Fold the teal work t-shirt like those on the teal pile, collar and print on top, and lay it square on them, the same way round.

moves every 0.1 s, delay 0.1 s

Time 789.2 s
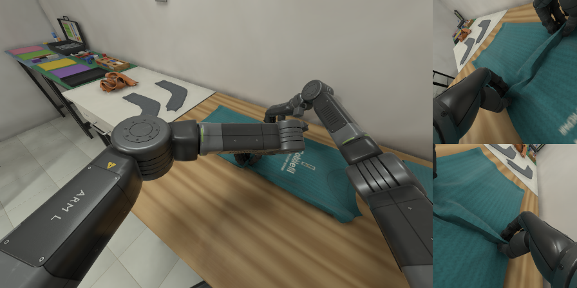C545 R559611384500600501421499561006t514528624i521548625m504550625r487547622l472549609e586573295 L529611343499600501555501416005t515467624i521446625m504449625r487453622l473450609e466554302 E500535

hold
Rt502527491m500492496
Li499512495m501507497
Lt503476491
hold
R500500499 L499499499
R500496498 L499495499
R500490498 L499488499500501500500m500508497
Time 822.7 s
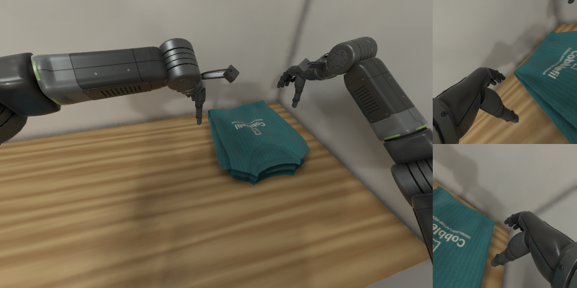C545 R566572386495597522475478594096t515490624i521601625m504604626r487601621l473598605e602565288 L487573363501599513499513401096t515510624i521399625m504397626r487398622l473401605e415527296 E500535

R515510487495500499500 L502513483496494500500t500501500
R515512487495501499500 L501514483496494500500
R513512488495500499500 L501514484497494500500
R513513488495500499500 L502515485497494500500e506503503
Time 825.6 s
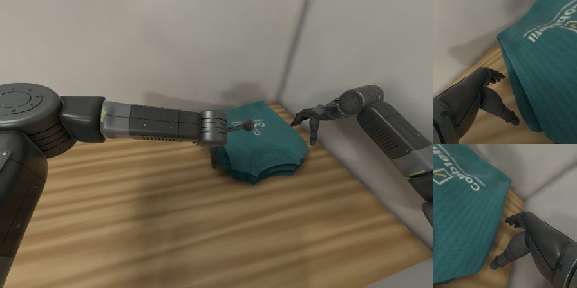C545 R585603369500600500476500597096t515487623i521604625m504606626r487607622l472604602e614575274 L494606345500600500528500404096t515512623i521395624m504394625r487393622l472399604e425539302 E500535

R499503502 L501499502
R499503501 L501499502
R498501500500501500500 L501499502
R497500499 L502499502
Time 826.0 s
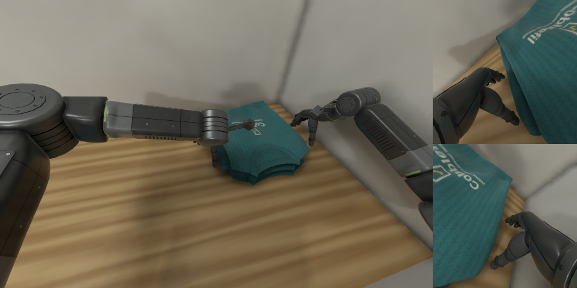C545 R585605370500600500476500597096t515487623i521604625m504606626r487607622l472604602e613575274 L494606347500600500528500404096t515512623i521395624m504394625r487393622l472399604e426539302 E500535

R495498499 L503499502
R494498498 L503498501
R494498498 L504498500
R494498497 L504498500
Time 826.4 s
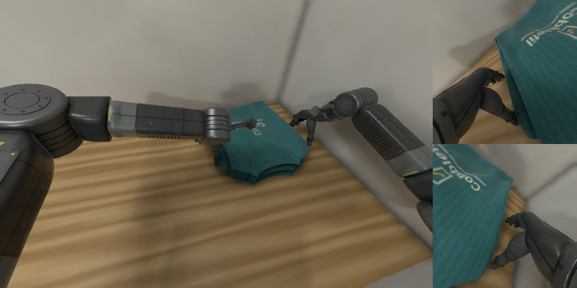C545 R583605370500600500477500597096t515487623i521604625m504606626r487607622l472604602e613576275 L496606348500600500529500404096t515512623i521395624m504394625r487393622l472399604e427540303 E500535

R493499497 L504498500
R493499497 L503498500
R493499497 L503498500
R493498498 L504498500
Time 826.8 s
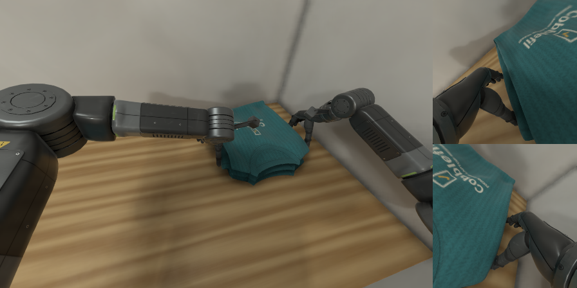C545 R581605369500600500477500597096t515487623i521604625m504606626r487607622l472604602e613576275 L498606348500600500528500404096t515512623i521395624m504394625r487393622l472399604e429540303 E500535

R493498498 L504498500
R493498497 L504499500
R493498497 L504498500
R493498497 L505497500
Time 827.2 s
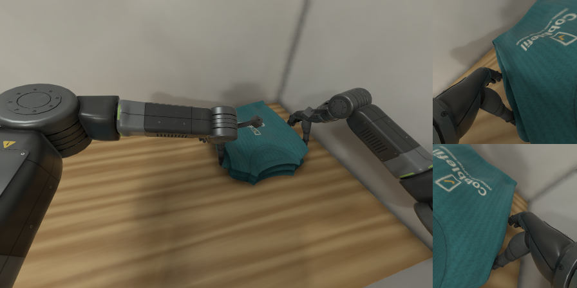C545 R578605369500600500477500597096t515487623i521604625m504606626r487607622l472604602e612576275 L500605348500600500528500404096t515512623i521395624m504394625r487393622l472399604e431540303 E500535

R493498498 L505497501
R494498498 L505497501
R494498498 L504497500
R494497497 L505496500
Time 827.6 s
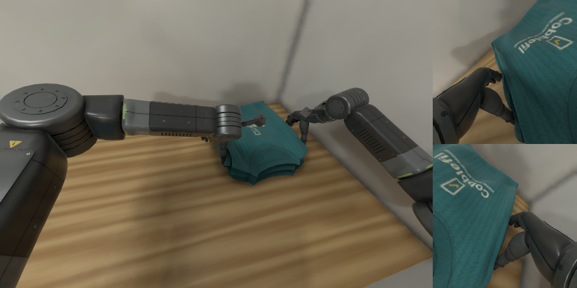C545 R576605368500600500477500597096t514487623i521604625m504606626r487607622l472604602e612577275 L502605349500600500529500404096t514512623i520395624m504394625r487393622l472399604e433540304 E500535

R494496497t502500500 L505495500t501500500
R494495498 L506495501i503499500
R494495498t504500500 L506495500
R494495498i500502499 L505496500t503500501i502498500
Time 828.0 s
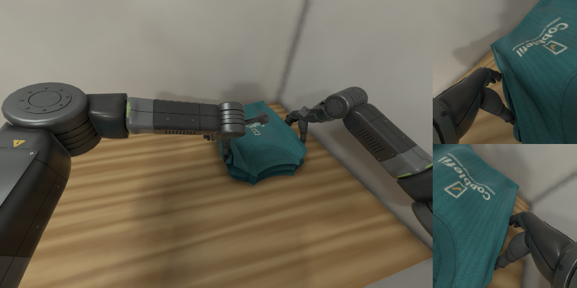C545 R574604368500600500477500597096t512488623i521604625m504606626r487607622l472604602e612577276 L504603350500600500529500404096t513513623i521395624m504394625r487393622l472399604e435540304 E500535

R495496498t505501500 L503496500
R496496499t505501501i500503499 L501496500t502500500i499500500
R497497499t505501501i501503499 L500497500t500501500
hold
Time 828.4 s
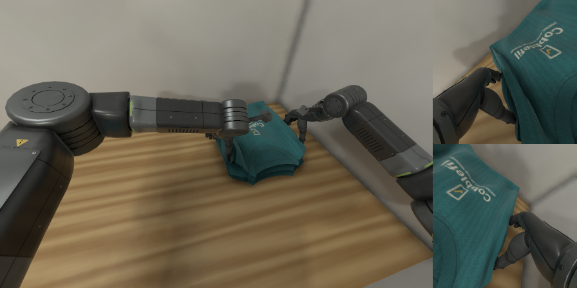C545 R573603367500600500476500597096t514487623i521604625m504606626r487607622l472604602e611576276 L505602350500600500528500404096t516512623i521395624m504394625r487393622l472399604e436539304 E500535

L500499499t499500500
Rt504501500
hold
hold
hold
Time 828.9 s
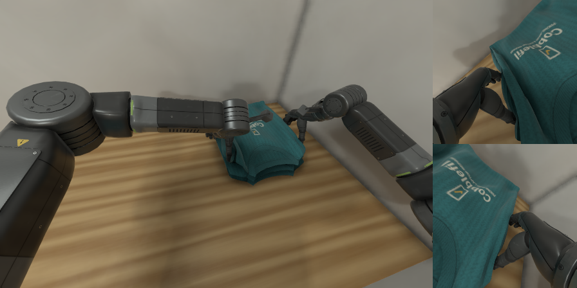C545 R573603367500600500476500597096t515488623i521606624m504606626r487607622l472604602e611576276 L506602350500600500528500404096t515512623i521394624m504394625r487393622l472398604e437539304 E500535

hold
Rt504502500
hold
Rt503503501
Rt503503501
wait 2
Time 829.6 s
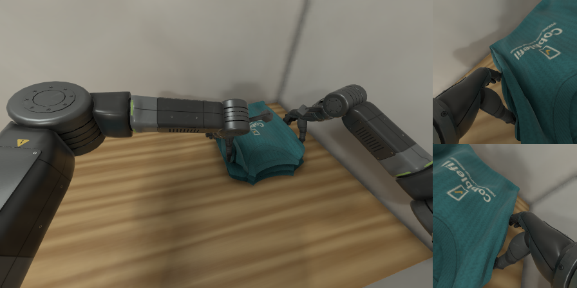C545 R573603367500600500476500597096t516488623i521606624m504606626r487607622l472604602e611576276 L506602350500600500528500404096t515512623i521394624m504394625r487393622l472398604e437539304 E500535

Rt502503500
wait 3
R498499499501500500500t502502501
hold
hold
R502499500t502502500 L496499498e499495499
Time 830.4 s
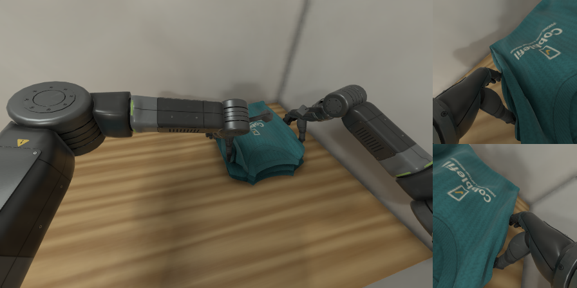C545 R573603367500600500476500597096t516490623i521606624m504606626r487607622l472604602e611576276 L506602350500600500528500404096t515512623i521394624m504394625r487393622l472398604e437539304 E500535

R506499500 L492499497e495496499
R510499501 L489499496
R512499501t501501501 L487499496
R512498502t499498501 L485498496
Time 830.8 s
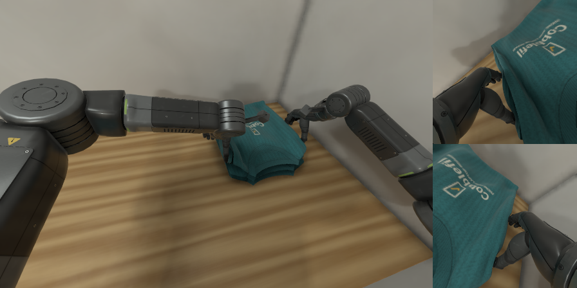C545 R576603368500600500476500597096t517492623i522606624m504606626r487607622l472604602e612576276 L503602349500600500528500404096t515512623i521394624m504394625r487393622l472398604e435538303 E500535

R512497503t498497501 L483498496
R511497504501501500500t498496500 L483499495
R509496504 L484498496
R507493503502500500500 L485493497500501500500
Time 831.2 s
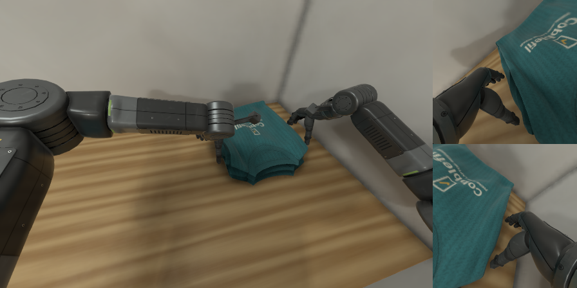C545 R580602369499600501477499597096t516488623i522606624m504606626r487607622l472604602e613575275 L497602347501600500528500404096t515512623i521394624m504394625r487393622l472398604e429538303 E500535

R505487504 L486488498
R503484504502500500500 L487485498500501500500
R501482505502500500500 L488485498
R501483504502500500500 L490485500500501501500e491490495
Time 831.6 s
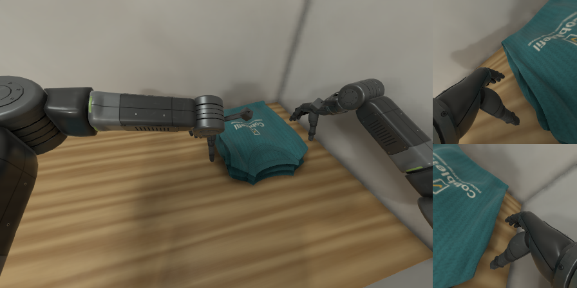C545 R583598371499600503477497597096t515488623i522606624m504606626r487607622l472604602e613574276 L491598347500600500527500404096t515512623i521394624m504394625r487393622l472398604e423536301 E500535

R500483505502500501500 L492484500501502501500e495490496
R498484505503499501500 L493484501501502500500e494492496
R497484505 L493485502501502500500e493493496
R496483505502500500500 L493484503502502500500
